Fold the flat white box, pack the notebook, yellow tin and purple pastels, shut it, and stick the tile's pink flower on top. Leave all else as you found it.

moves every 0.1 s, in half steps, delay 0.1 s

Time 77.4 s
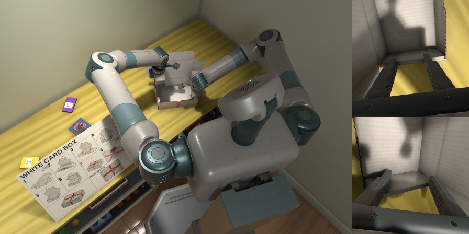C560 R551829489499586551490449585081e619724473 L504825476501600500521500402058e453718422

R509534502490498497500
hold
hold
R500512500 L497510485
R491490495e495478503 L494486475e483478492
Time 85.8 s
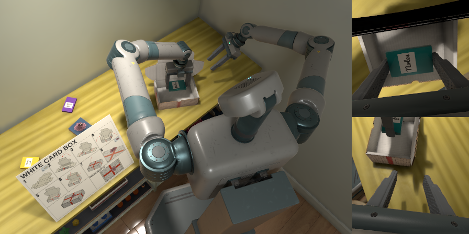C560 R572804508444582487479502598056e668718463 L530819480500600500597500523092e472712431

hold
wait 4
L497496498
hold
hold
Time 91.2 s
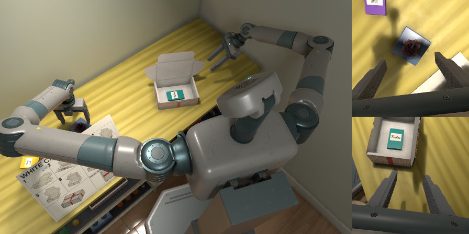C560 R572803508444582487480502598056e668718463 L405819416501600500600499508105e400710339

L399514403499504502500
L397512404499504502500e499500433
L397512404500504503500
L397512404502504501500
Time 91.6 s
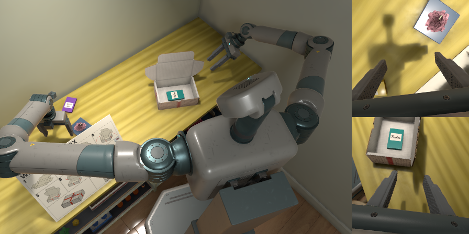C560 R572803508444582487480502598056e668718463 L388822400501600500600499505105e400710326

L399512403
L400512404500504500500
L405512407
L418510420499504502500
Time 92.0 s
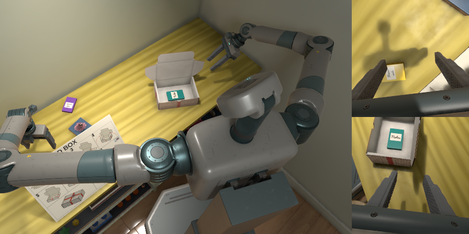C560 R572803508444582487480502598056e668718463 L371825384501600500600499503105e400711317

L435506437
L461502462
L482500481
hold
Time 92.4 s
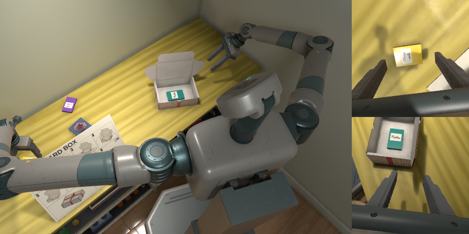C560 R572803508444582487480502598056e668718463 L361826374501600500600499502105e401712315

hold
hold
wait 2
L504496501
hold
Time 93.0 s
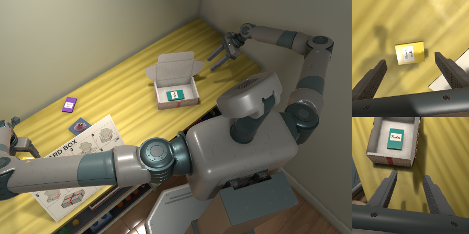C560 R572803508444582487480502598056e668718463 L360826374500600500600500502105e401712315

L506496499
hold
L504496498
hold
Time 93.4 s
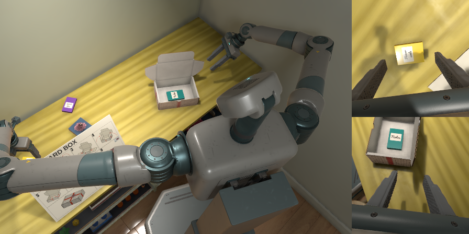C560 R572803508444582487480502598056e668718463 L361826374500600500600500502105e401712315

hold
L501518498
L500538497
L500562497
L501570498
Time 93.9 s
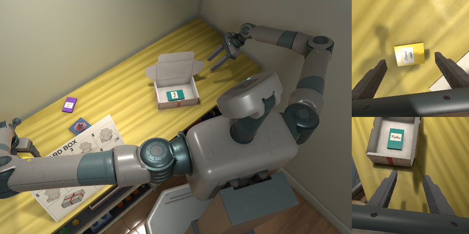C560 R572803508444582487480502598056e668718463 L361831374500600500600500502105e400714318

L501564498502500501500
L503550500502500501484
L504530498
L503516500
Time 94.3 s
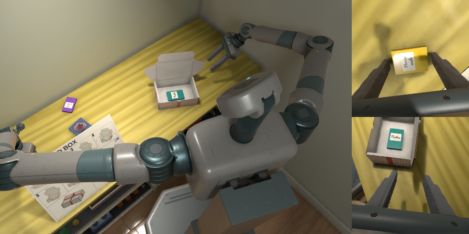C560 R572803508444582487480502598056e668718463 L361841374500600500600500502089e400717323

hold
hold
hold
L501496498500500500482
L502498497
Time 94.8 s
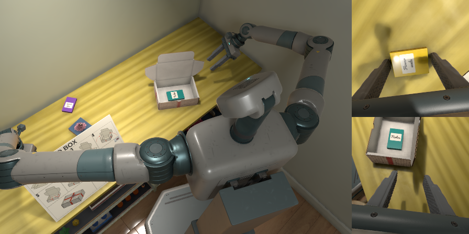C560 R572803508444582487480502598056e668718463 L360842374500600500600500502089e400718324

hold
hold
hold
L503498500499500502496
hold
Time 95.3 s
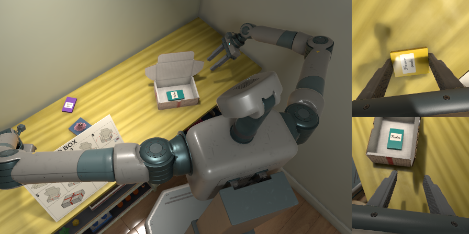C560 R572803508444582487480502598056e668718463 L361842374500600500600500502075e400718324

hold
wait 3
L501480498
L503458500
L509424505
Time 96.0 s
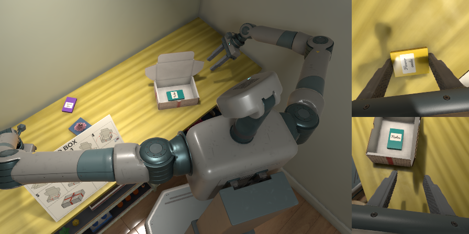C560 R572804508444582487480502598056e668718463 L360841374500600500600500502075e400717322

L520402513
L548410540
L575432566501498498500
L599460588500496500500
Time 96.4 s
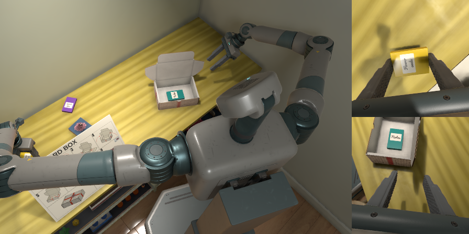C560 R572803508444582487480502598056e668718463 L365827378499600500600501502075e401712316

L607474597500496500500e494494546
L610480599500496500500e493492563
L611480598501496498500
L611480598501496498500
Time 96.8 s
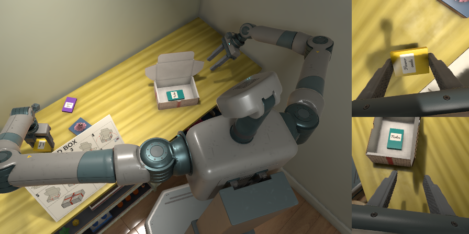C560 R572804508444582487480502598056e668718463 L381823394499600500600501504075e400711324

L613480596501496498500
L611482598500496500500
L611482598500496500500
L611482598500496500500e510500607
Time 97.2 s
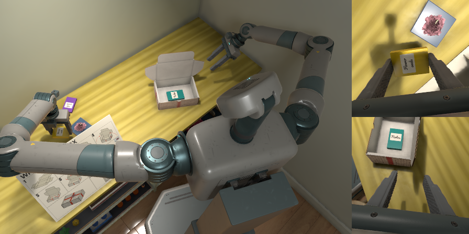C560 R572803508444582487480502598056e668718463 L399820410499600500600501507075e400711337

L611482598501496498500e515496614
L611482598501496498500
L611482598501496498500
L614484595500496500500
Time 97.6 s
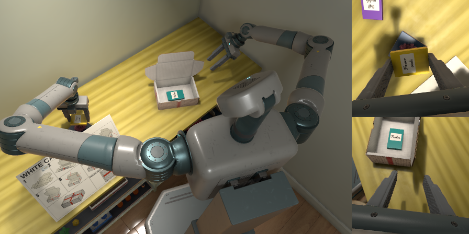C560 R572803508444582487480502598056e668718463 L417818426500600500600500509075e402711354

L618484590500496500500e537502621
L621488585500496500500
L626490579501496498500
L630492571501496498500
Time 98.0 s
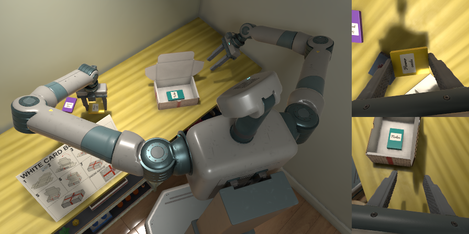C560 R572804508444582487480502598056e668718463 L436816442499600500599501512075e408711373

L633496564501496498500e557506609
L635498558501496498500
L638502555501496498500
L640502552500496500500
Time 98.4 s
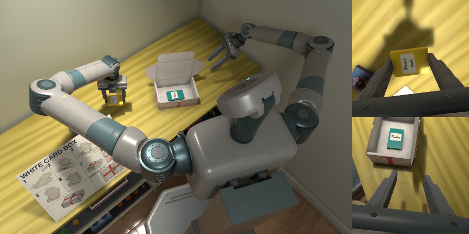C560 R572803508444582487480502598056e669718463 L458816453500600500599500514075e418712390

L640504549500496500500e582516603
L640504549500496500500
L640502549501496498500
L640504549501496498500
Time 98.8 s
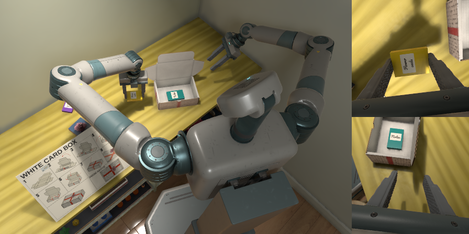C560 R572803508444582487480502598056e668718463 L481817462500600500599501517075e431715406

L640504549503496500500e603520586
L638504548503496500500e610518584
L639502550503494500500e615518577
L637502546e615518570
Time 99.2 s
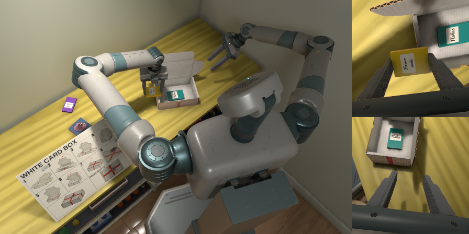C560 R572804508444582487480502598056e668718463 L504818470500600500598500519075e448717419

L631502544501496498500
L611504536
L589502529501498498500
L552500518
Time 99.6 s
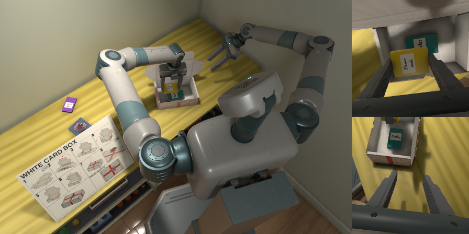C560 R572804509444582487480502598056e669718463 L525818478500600500598500521075e465720428

L525498507
hold
hold
L500498497500500500500
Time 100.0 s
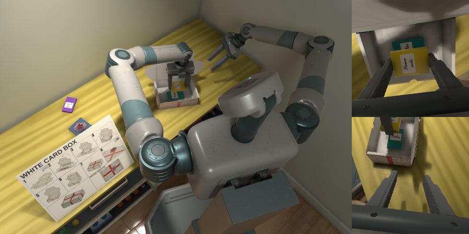C560 R572804508444582487479502598056e668718463 L530819479500600500598500522075e468721429

hold
L497512498499498502500
L495536496
L494566495
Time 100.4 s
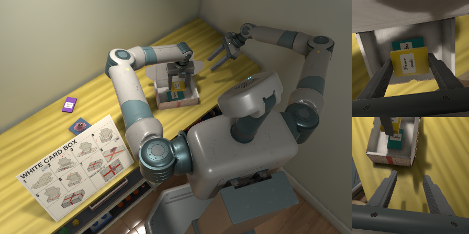C560 R572804508444582487480502598056e669718463 L530819480500600500597500522075e468722429

L495588496e525560497
L497588498e527554498
L498572499e525548497
L500548497e517534498
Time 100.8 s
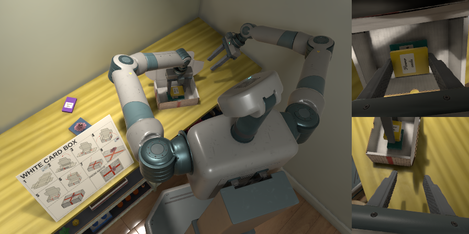C560 R572804508444582487480502598056e668718463 L530833479499600499597501523075e472731429

L500524497
L498512496500500500512
hold
hold
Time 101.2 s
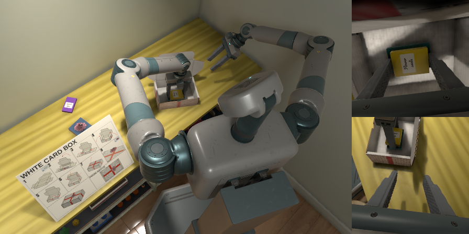C560 R572804508444582487480502598056e668718463 L530838479499600500597501523087e473733428

L500498497
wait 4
L495498496
hold
hold
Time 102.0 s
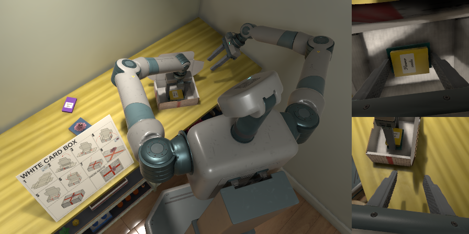C560 R572804508444582487480502598056e668718463 L529838479499600499597501523087e472733428

L498498496
hold
hold
L499472492
L501442486
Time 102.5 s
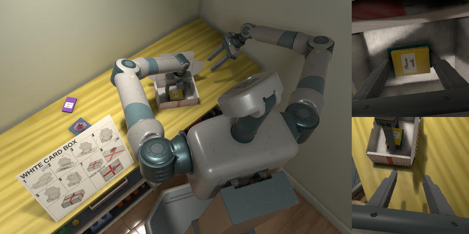C560 R572804508444582487480502598056e668718463 L529838479499600499597501522087e472733428

L499404479
L491388470e458426498
L458398467504502501500
L420424463507506501491
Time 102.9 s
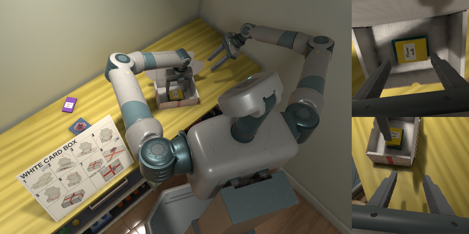C560 R572803508444582487479502598056e668718463 L528822475499600501597500522087e465722428

L387458462510508500500
L372476463510510500500e387470439
L363488464510510500500
L363490464510510500500
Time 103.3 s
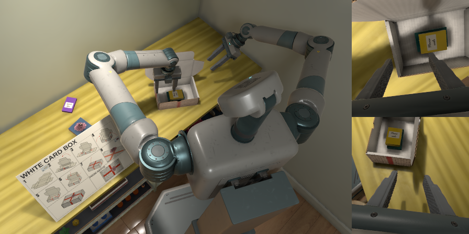C560 R572804508444582487479502598056e668718463 L508816470499600507599500517078e446716418

L365490465510508500500
L365490465510508500500e406484416
L364492467510510500500
L362494468512510501500
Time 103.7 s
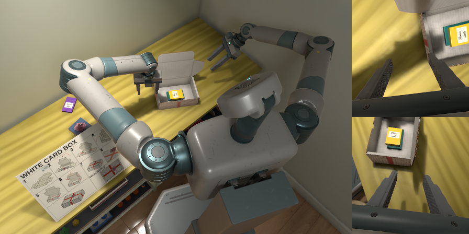C560 R572803508444582487480502598056e669718463 L486815465500599513599499512078e429713403

L362498468512510501500
L364500472512508501500e429492403
L363504477512510501500
L364508479512510501500
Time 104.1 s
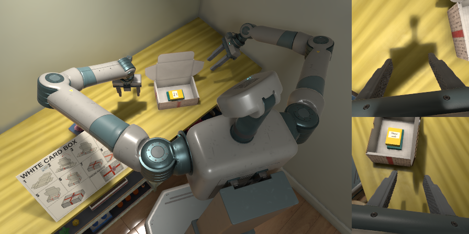C560 R572803508444582487480502598056e668718463 L464815460500598519600498506078e416711387

L363512484512510501500
L363516487512508501500e462506425
L363518489512508501500
L362520491512508501500
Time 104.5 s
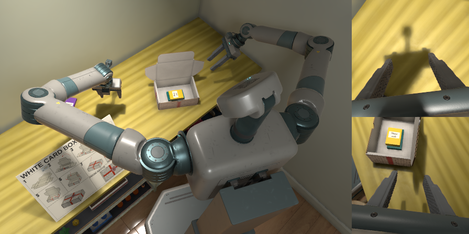C560 R572803508444582487480502598056e668718463 L441818458501597525600498501078e408712372

L364520492512510501500
L362522491512510501500
L364520492512510501500e488516460
L364520492512508501500e492518471
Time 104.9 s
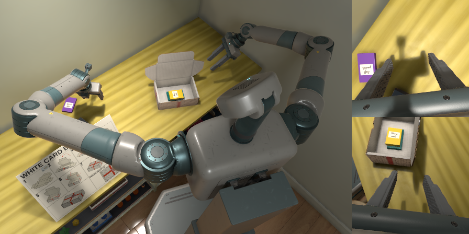C560 R572803508444582487480502598056e669718463 L418822457503595531600499495078e405715362

L367520495512508501500
L371520493512508501500
L391516493510508503500
L414512493509506502500
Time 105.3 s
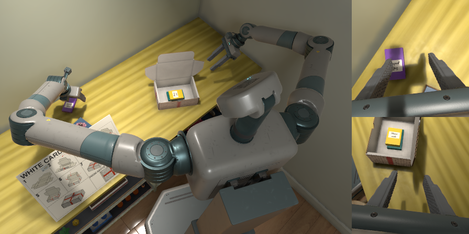C560 R572804508444582487480502598056e668718463 L397825456505593536600499490078e404719358

L447506496506504502500
hold
hold
L501496498
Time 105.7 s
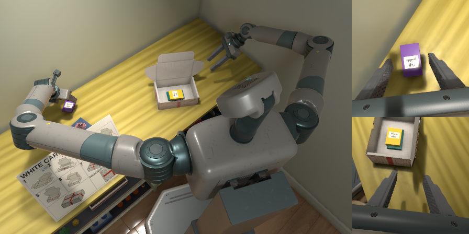C560 R572803508444582487480502598056e668718463 L390826456505592539599500488078e404722357

hold
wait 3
L506498499
hold
hold
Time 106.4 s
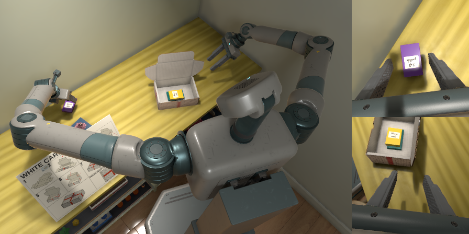C560 R572803508444582487480502598056e668718463 L390826455504592539599500489078e404721357

hold
hold
L503516500
L503534502
L502556507
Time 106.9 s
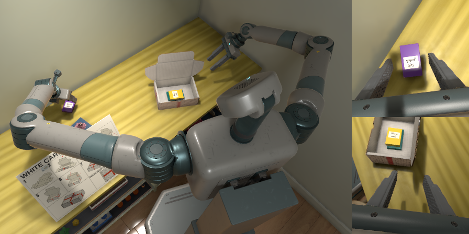C560 R572803508444582487480502598056e668718463 L390827456504592539599500488078e404723358

L503564510e519542543
L504560508
L502546504502500501488
L503526502
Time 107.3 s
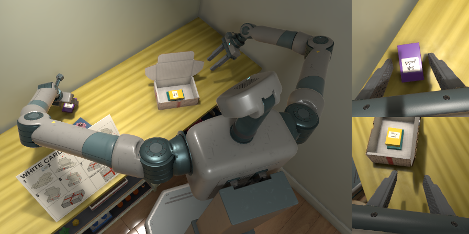C560 R572804508444582487480502598056e668718463 L391838457505592538599500488078e407729363

L503514500
hold
hold
L500498500
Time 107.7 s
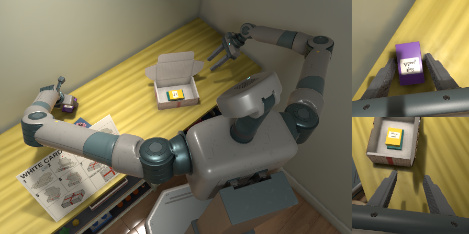C560 R572803508444582487480502598056e668718463 L391841458504592539599500488066e408730363

L501498498500500500482
L501498498
hold
hold
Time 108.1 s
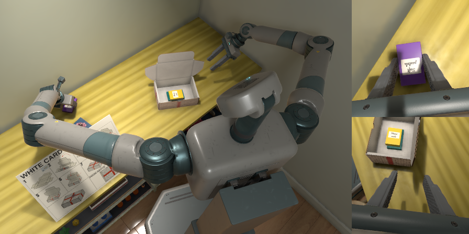C560 R572803508444582487480502598056e668718463 L391841458504592539599500488052e408730363

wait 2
L501480496
L502458491
L511426489500502500500
L528406487500506500500
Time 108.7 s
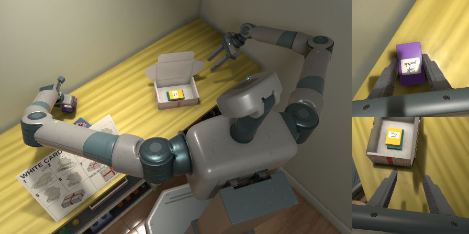C560 R572804508444582487480502598056e668718463 L390838457504592539599500489052e406727361

L566412491500516500500e483446476
L605430496498526499500e490454490
L634454501498534499500e498468503
L646466505498536499500e502480514
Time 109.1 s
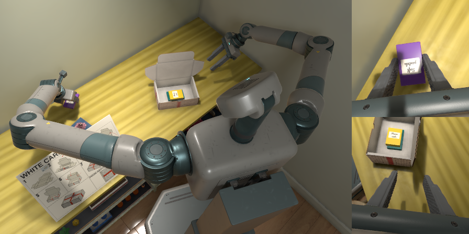C560 R572803508444582487480502598056e668718463 L401825456508592539598500479052e404718357

L649472505500538500500e504486521
L652472505500538500500e506488528
L649470505501538498500e510490539
L650472503500538497500
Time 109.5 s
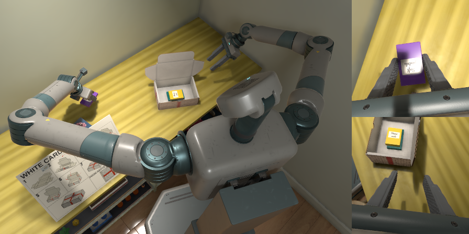C560 R572804508444582487480502598056e668718463 L425820457515592536591501459052e404716360

L650474506500538497500
L649478508500538500500
L650482513500538500500e526496571
L647484517500536500500e533496582
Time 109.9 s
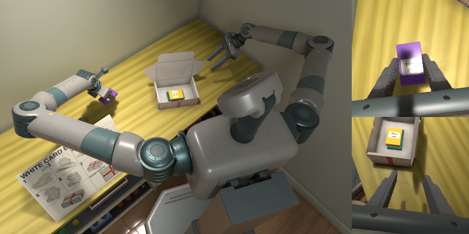C560 R572804508444582487479502598056e668718463 L450816459523592532580500440052e407715368

L648488522500536500500e541502591
L645492525500536500500e549504597
L646498531501538498500
L644504534501538498500
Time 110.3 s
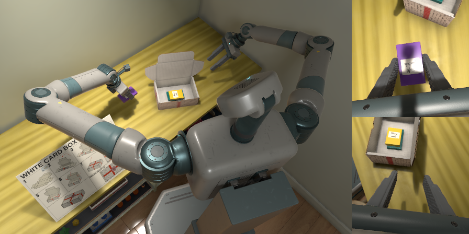C560 R572803508444582487480502598056e668718463 L474815463529592526566500425052e414715383

L643506538501538498500
L640506539500536500500e579522603
L640506539500536500500e586520601
L640508539500536500500e593520599
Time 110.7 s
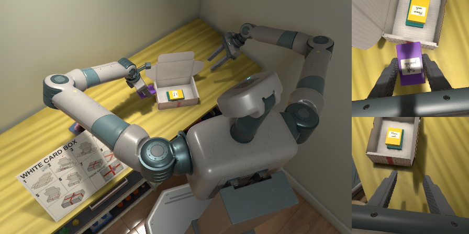C560 R572803508444582487480502598056e668718463 L497816469534592519549500413052e426718400

L638508538500534500500e598526592
L633508538501534498500e600524586
L614504533501528498500e591522572
L588504524501522498500e573522552
